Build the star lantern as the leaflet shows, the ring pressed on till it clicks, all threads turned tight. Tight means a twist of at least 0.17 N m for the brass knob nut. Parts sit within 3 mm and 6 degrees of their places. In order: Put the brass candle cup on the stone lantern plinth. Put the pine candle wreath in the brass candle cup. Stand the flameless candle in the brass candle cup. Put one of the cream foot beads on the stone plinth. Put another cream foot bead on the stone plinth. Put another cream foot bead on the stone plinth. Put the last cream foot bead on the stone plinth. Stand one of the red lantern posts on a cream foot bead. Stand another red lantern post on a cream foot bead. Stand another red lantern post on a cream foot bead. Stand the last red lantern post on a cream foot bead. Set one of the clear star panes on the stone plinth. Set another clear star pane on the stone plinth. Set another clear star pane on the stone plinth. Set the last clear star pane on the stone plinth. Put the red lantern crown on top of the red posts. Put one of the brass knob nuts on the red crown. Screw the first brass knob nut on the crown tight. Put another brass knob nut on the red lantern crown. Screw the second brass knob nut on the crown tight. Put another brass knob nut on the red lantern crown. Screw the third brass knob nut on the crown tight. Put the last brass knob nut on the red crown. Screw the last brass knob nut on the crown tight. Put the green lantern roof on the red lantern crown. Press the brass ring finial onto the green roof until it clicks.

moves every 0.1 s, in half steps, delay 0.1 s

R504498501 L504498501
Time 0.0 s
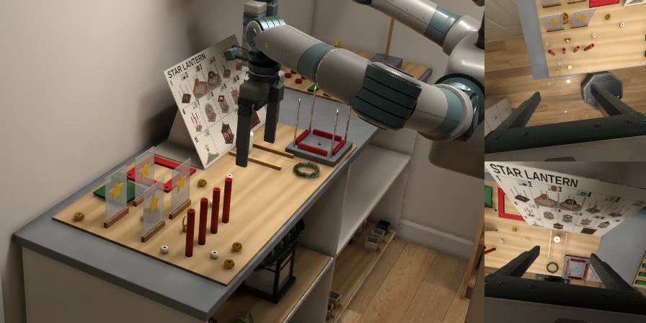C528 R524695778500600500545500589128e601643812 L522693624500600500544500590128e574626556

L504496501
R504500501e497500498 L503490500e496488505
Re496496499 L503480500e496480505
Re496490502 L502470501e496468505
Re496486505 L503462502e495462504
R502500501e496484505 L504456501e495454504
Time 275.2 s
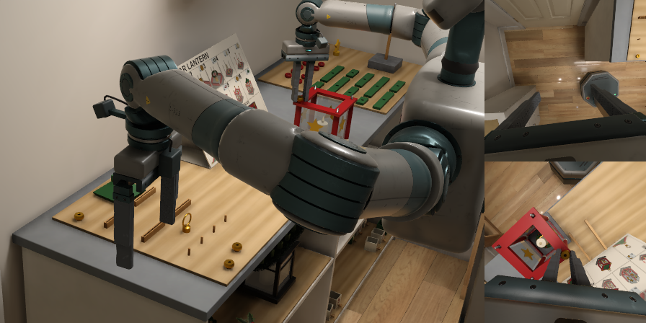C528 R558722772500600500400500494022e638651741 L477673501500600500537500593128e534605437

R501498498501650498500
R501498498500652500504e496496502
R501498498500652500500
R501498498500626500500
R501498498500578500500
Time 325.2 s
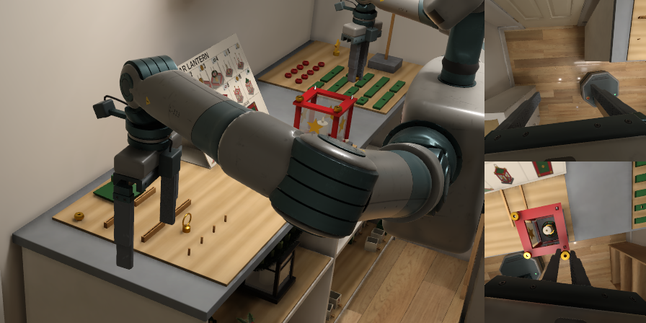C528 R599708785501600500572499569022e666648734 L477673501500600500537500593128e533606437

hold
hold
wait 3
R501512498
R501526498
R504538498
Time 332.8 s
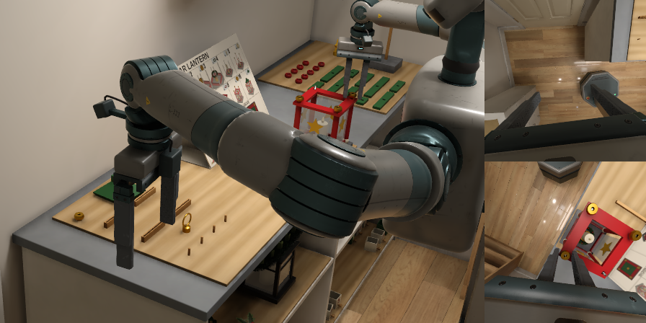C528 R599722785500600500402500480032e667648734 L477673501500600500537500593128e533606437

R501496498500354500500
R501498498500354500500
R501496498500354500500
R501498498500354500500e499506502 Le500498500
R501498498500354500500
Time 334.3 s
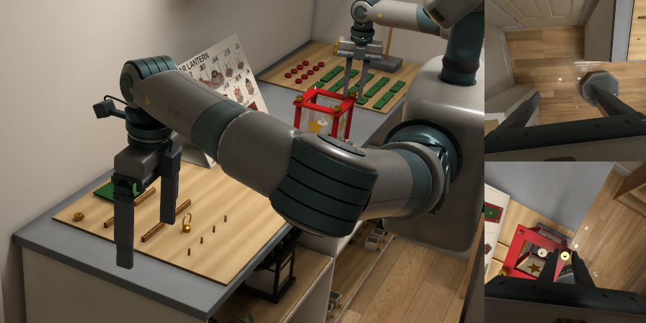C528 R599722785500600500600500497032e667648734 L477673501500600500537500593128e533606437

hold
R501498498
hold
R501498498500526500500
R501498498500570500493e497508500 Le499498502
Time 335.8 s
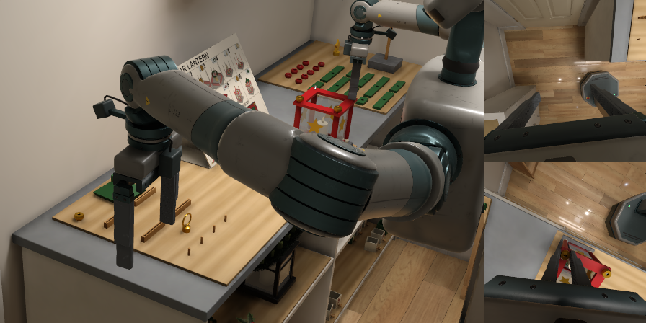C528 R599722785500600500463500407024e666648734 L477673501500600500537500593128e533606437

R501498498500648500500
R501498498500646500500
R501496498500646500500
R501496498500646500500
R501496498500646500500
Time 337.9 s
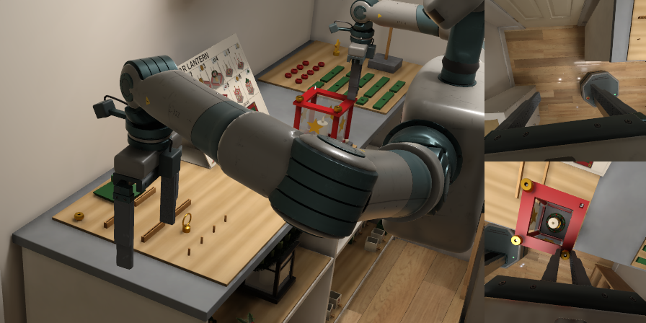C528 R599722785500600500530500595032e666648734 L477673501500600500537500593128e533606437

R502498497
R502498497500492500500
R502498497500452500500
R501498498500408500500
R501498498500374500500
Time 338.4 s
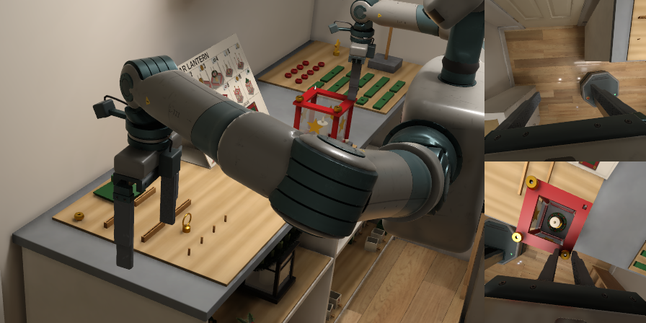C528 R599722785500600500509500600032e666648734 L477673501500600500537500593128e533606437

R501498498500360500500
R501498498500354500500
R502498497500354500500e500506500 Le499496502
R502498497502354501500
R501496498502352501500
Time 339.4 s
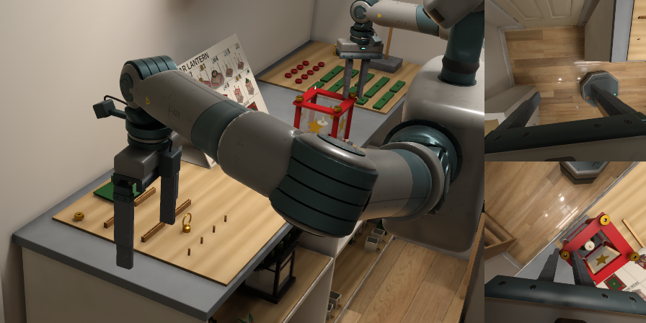C528 R599722785500600500408500461032e666648734 L477673501500600500537500593128e533606437

R501498498500352500500
R501498498500352500500e499504502
R502498497500354500500
R501496498500354500500
R501496498500354500500
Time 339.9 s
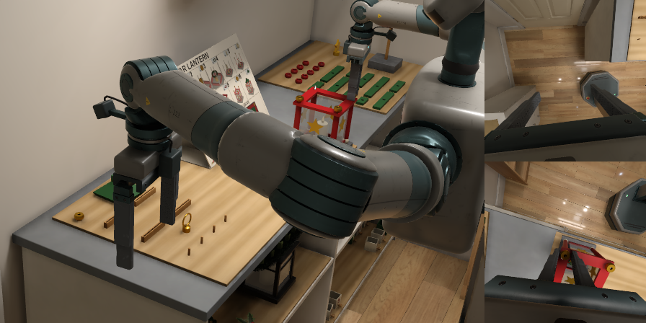C528 R599722785500600500488500401032e667648734 L477673501500600500537500593128e533606437

R501498498500354500500
R501498498500354500500
R501498498500354500500
R502498497500352500500
R501498498500352500500e497506500 Le497498500
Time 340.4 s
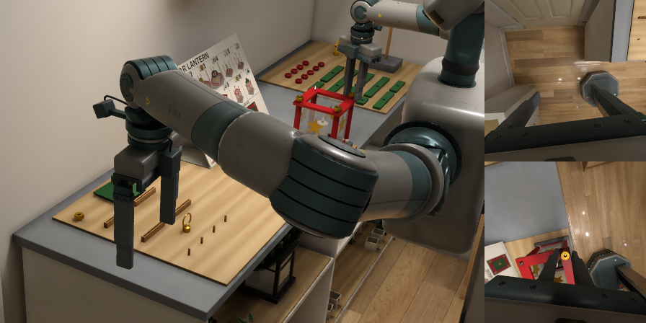C528 R599722785500600500586500449032e667648734 L477673501500600500537500593128e533606437

R501498498500360500500
R501498498500398500500
R501498498500438500486
hold
hold
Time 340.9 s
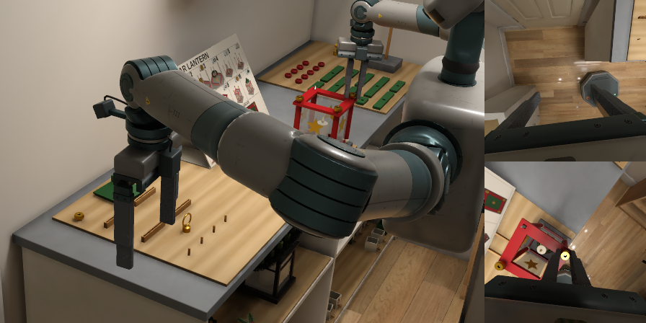C528 R599722785500600500600500501023e667649734 L477673501500600500537500593128e533606437

R502496497500500500500
R502496497500510500494
R502496497500548500500
R502496497500592500500
R502496497500626500500
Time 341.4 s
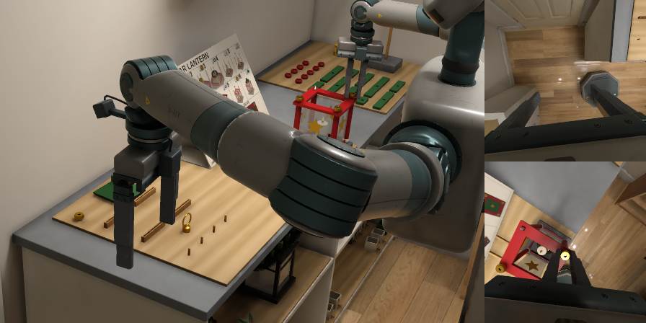C528 R599722785500600500598500480023e667649734 L477673501500600500537500593128e533606437

R502496497500640500500
R501496498500644500500
R501496498500646500500
R501496498500648500500
R501496498500648500500
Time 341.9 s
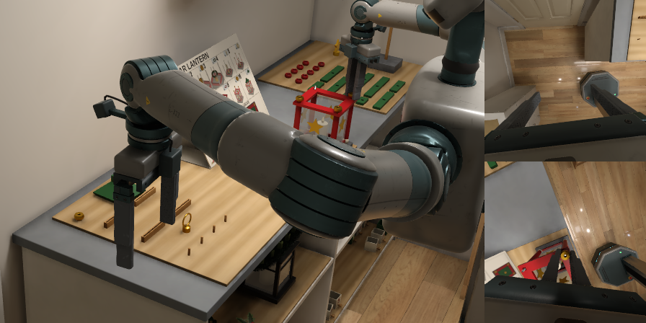C528 R599722785500600500535500406023e667648734 L477673501500600500537500593128e533606437

R501496498500646500500e499506502 Le499496502
R501496498500646500500
R501496498500648500500
R501496498500650500500
R501496498500648500500
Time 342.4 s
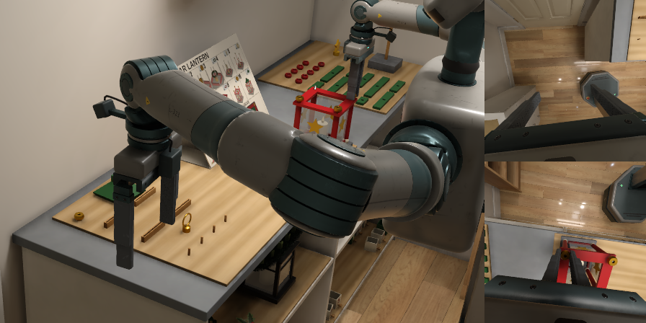C528 R599722785500600500436500423022e667649734 L477673501500600500537500593128e533606437

R501496498501646498500
R501496498501646498500
R501496498501646498500
R501496498501646498500
R503496500501648498500e497506500 Le500498500
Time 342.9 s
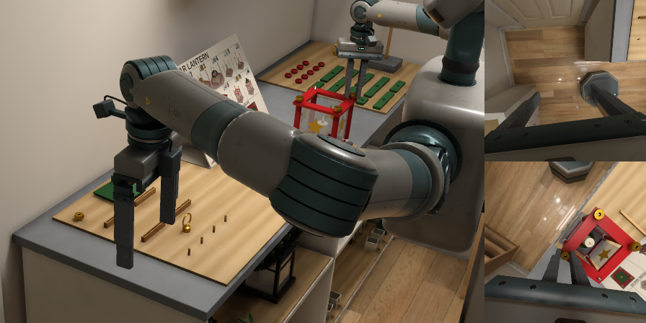C528 R599722785500600500401500517022e666648734 L477673501500600500537500593128e533606437

R503496500500648500500
R503496500500648500500
R503496500500648500500
R503496500501646498500
R503496500501646498500
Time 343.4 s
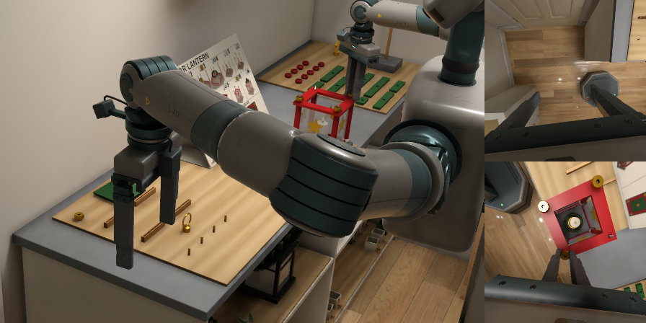C528 R599722785500600500465500594022e667649734 L477673501500600500537500593128e533606437

R503496500500638500500
R504496498500600500500
R504496498500556500500
hold
hold
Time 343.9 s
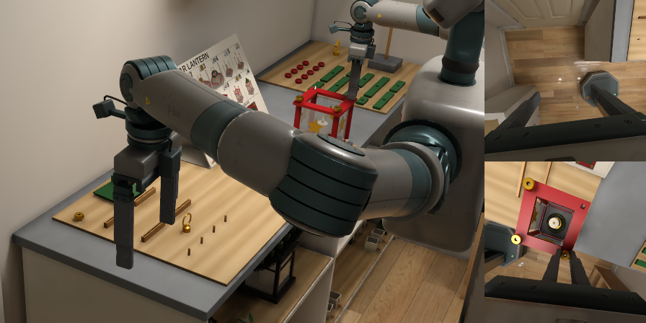C528 R599722785500600500529500596022e667648734 L477673501500600500537500593128e533606437

hold
hold
R504496498500500500510
hold
hold
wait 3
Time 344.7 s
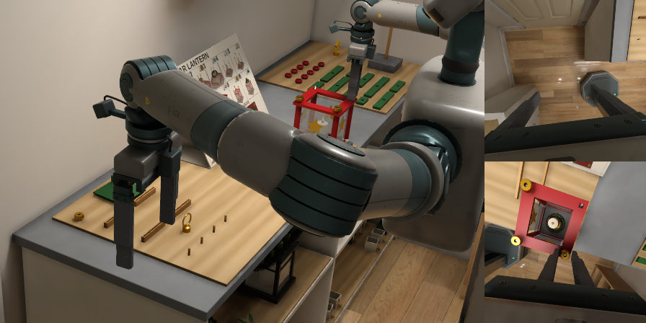C528 R599722785500600500530500595032e667648734 L477673501500600500537500593128e533606437

R500498497500474500500
R500498497500430500500
R500498497500388500500
R501498498500364500500
R501498498500356500500e497504500
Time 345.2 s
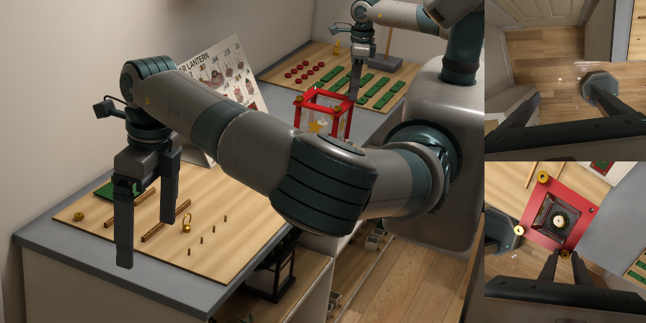C528 R599722785500600500490500600032e666648734 L477673501500600500537500593128e533606437

R501498498500354500500
R501496498502352501500
R501496498502352501500
R502498497502354501500
R502498497500354500500
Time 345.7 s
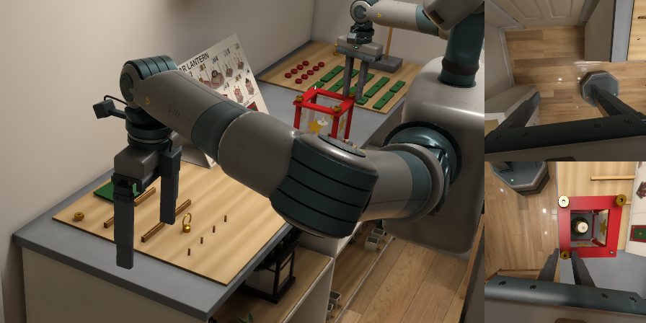C528 R599722785500600500409500541032e667648734 L477673501500600500537500593128e533606437

R501498498500354500500
R501498498500354500500
R501498498500354500500e499506502 Le497498500
R501498498500354500500
R501496498502350501500
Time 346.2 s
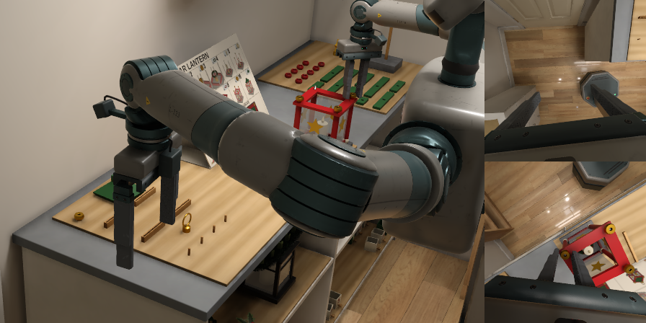C528 R599722785500600500417500445032e666648734 L477673501500600500537500593128e533606437

R501498498500346500500
R502498497500350500500
R501498498500352500500
R501498498500354500500
R501496498500354500500
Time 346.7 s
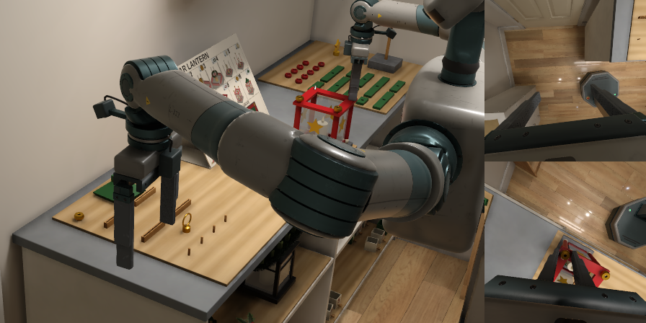C528 R599722785500600500510500400032e667648734 L477673501500600500537500593128e533606437

R502498497500354500500
R501498498500354500500
R501498498500354500500e497506500 Le499496502
R501498498500354500500
R501496498500376500500
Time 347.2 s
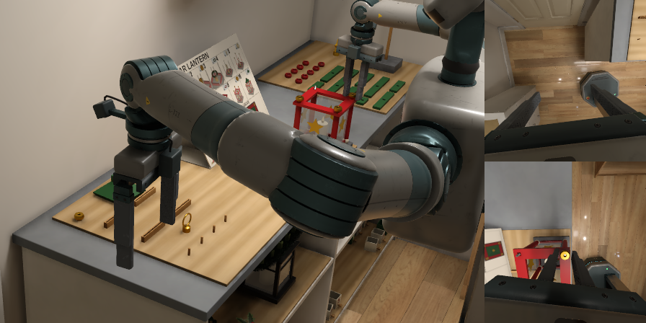C528 R599722785500600500590500457032e667648734 L477673501500600500537500593128e533606437

R502498497500420500500
R502498497500464500486
hold
hold
hold
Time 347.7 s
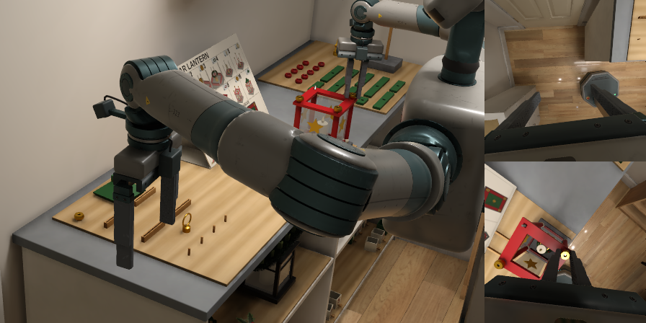C528 R599722785500600500600500502024e667649733 L477673501500600500537500593128e533606437

R501498498500526500493
R501498498500570500504
R501498498500614500500
R501498498500638500500
R501498498500646500500
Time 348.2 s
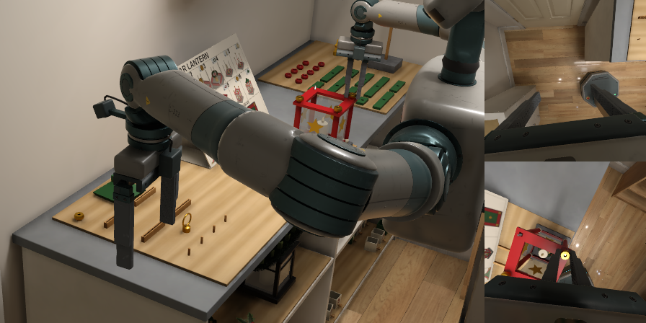C528 R599722785500600500592500462024e667648734 L477673501500600500537500593128e533606437

R501498498500648500500
R501498498500648500500
R501498498500648500500e497504500
R501496498500648500500
R501496498500650500500
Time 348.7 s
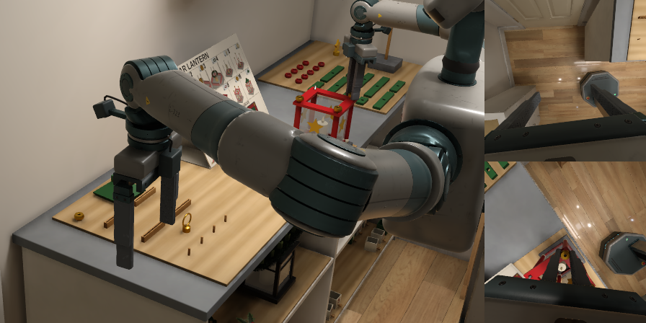C528 R599722785500600500512500401024e667648734 L477673501500600500537500593128e533606437

R501496498500650500500
R501496498500650500500
R501496498500648500500
R501496498502648501500
R501496498502648501500
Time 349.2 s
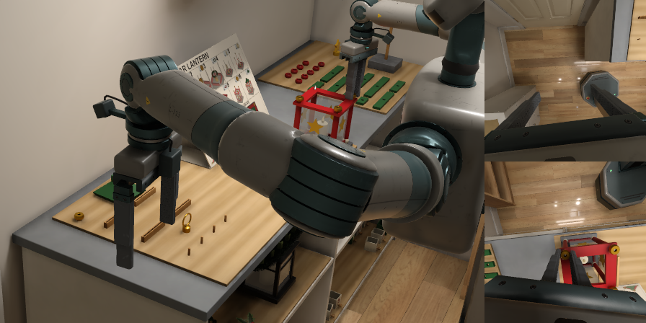C528 R599722785501600500419500441024e666648734 L477673501500600500537500593128e533606437

R501496498502650501500e500506500 Le497498500
R502496497500650500500
R502498497500652500504
R502498497500656500500
R501498498500654500500
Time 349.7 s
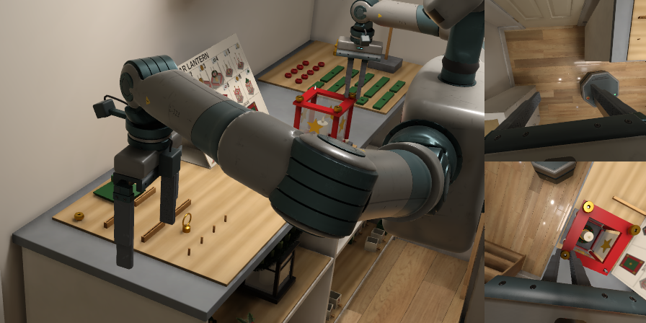C528 R599722785500600500409500540023e667648734 L477673501500600500537500593128e533606437

R501498498500652500500
R501498498500652500500
R501498498500624500504
R501498498500578500504
R501496498500538500504
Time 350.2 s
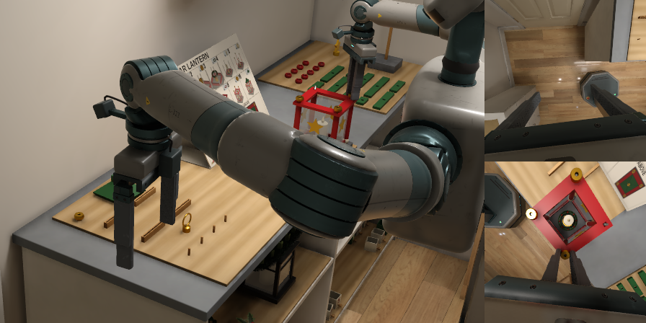C528 R599722785500600500485500599024e666648734 L477673501500600500537500593128e533606437

hold
hold
hold
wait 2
R501496498500520500500
R501496498500538500500
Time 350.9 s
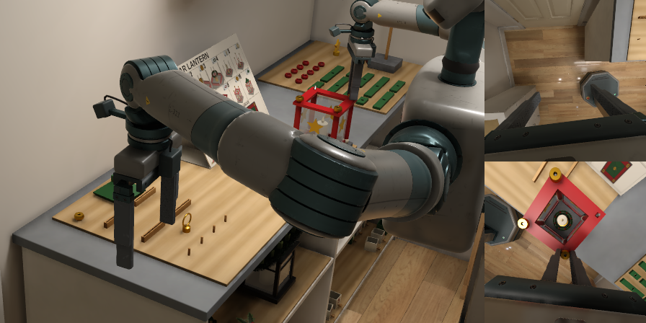C528 R599722785500600500495500600024e666648734 L477673501500600500537500593128e533606437

R501496498500536500500
hold
R501498498500508500500
hold
hold
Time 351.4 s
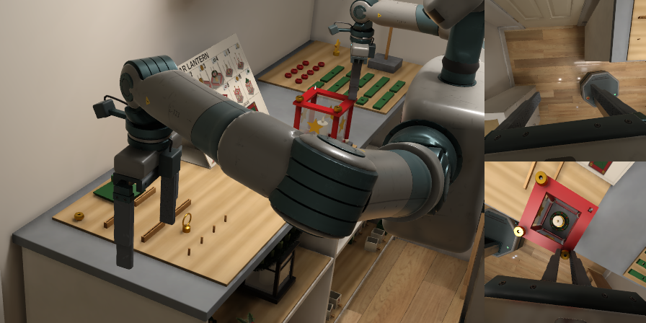C528 R599722785500600500512500599024e666648734 L477673501500600500537500593128e533606437

hold
R501498498500520500500
R501498498500536500500
R501498498502536501500
hold
hold
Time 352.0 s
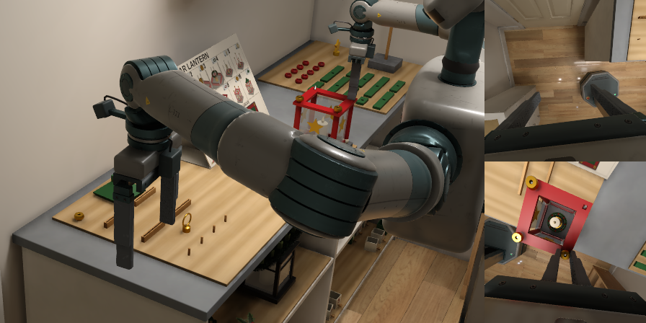C528 R599722785500600500528500596023e666648734 L477673501500600500537500593128e533606437

R502498497500502500504
hold
hold
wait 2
R502498497500500500510
R502498497500500500509
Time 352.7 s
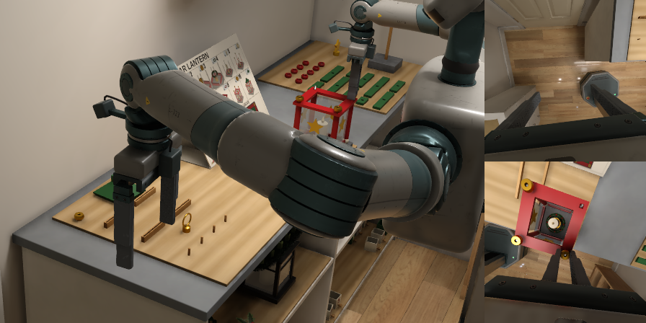C528 R599722785500600500530500595033e667648734 L477673501500600500537500593128e533606437

hold
hold
R500482500
R501452498
R501430498
R501426498
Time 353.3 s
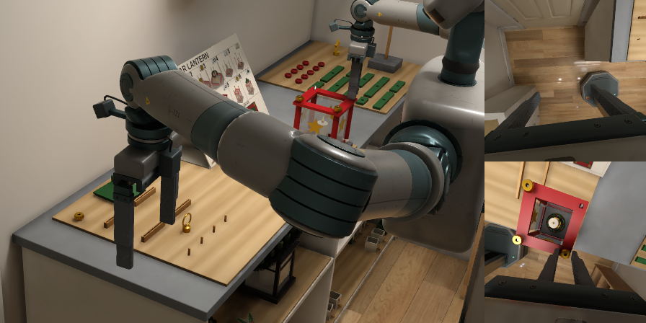C528 R599718785500600500530500595032e667647733 L477673501500600500537500593128e533606437

R501442498
R501466498
hold
hold
hold
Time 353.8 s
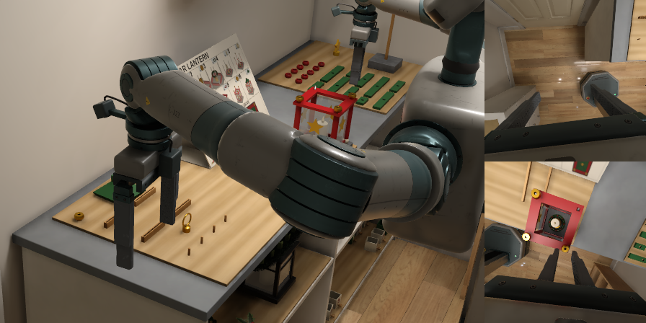C528 R599709785500600500530500595032e667647734 L477673501500600500537500593128e533606437

B501500500
B509500499
B522500499
B536500498
B542500498
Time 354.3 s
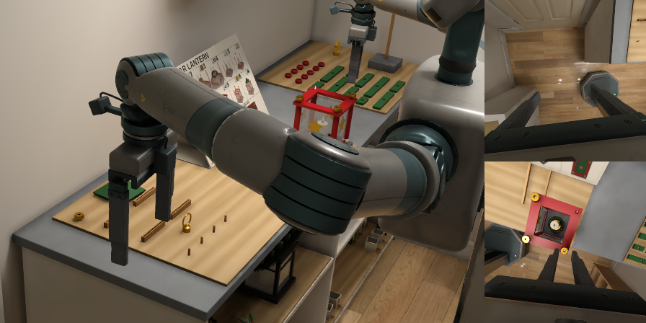C528 R594709787499600500530500595032e660647736 L471672503499600500537500593128e525606440

B540499498
B528499499
hold
hold
hold
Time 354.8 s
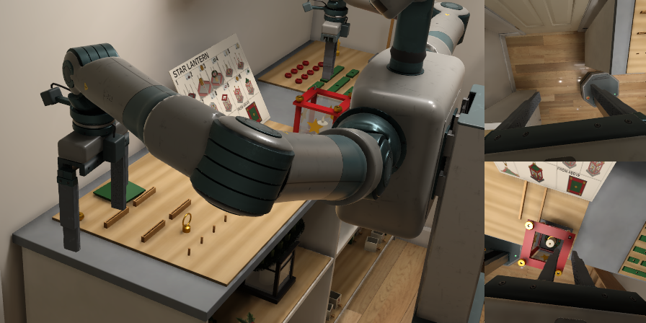C528 R581710793500600500530500595032e650647740 L458673510500600500537500593128e515607444

hold
hold
hold
hold
hold
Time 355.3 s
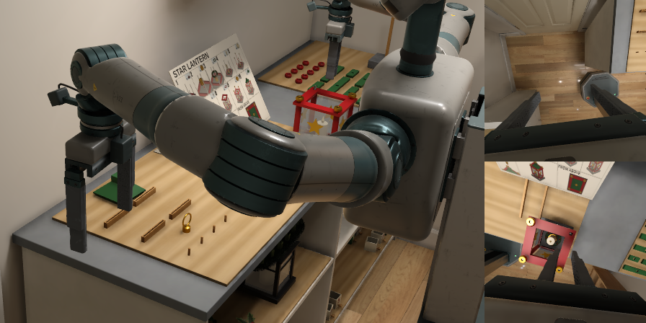C528 R581710793500600500530500595032e649647741 L458673510501600500537500593128e514606445

hold
hold
hold
hold
hold
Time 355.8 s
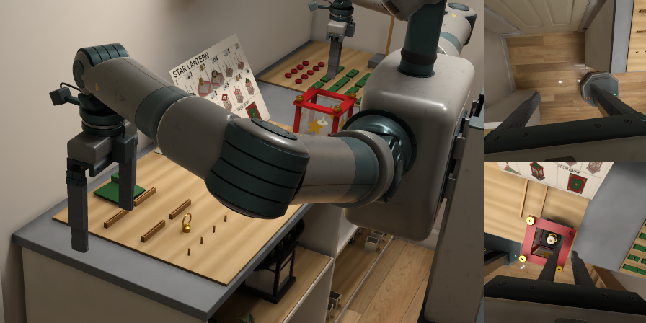C528 R582709792500600500531500595032e650647741 L459673509500600500537500593128e514606445

R485486483500488500500
R464476465500472500505
R430484438501450498500
R403504417500432497500
R385524403499420494500
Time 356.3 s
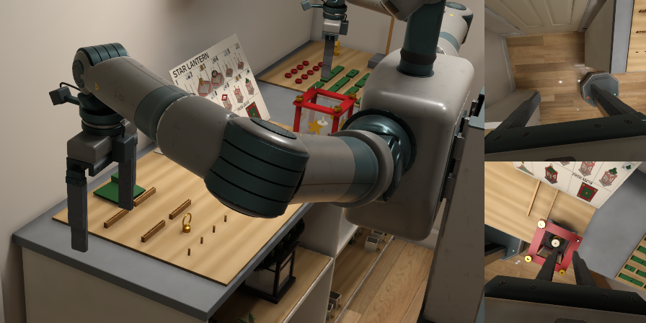C528 R573707785501600500508499600037e646647742 L459673509500600500537500593128e514606445

R379532398499416494500
R377534397500416497500
R379534395501414498500
R379534395501414498500
R379534395501414498500e391508519
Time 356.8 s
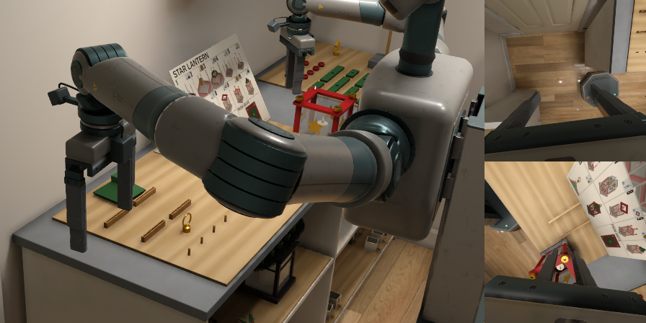C528 R547715764503600503449500586037e629649747 L459673509500600500537500593128e514606445

R377536397501416498500e387504516
R378536400501416498500e377510508
R378534400504414498500e375510504
R379534398503414500500
R377536397503414500500
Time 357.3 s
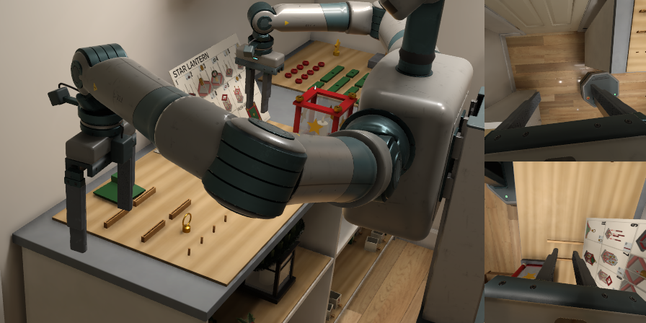C528 R521723743503600506409500541037e604650749 L459673509500600500537500593128e514606445

R377534397503416500500
R375536397503416500500
R376536399503416502500
R376536399503414502500
R376536399503414502500e369516454
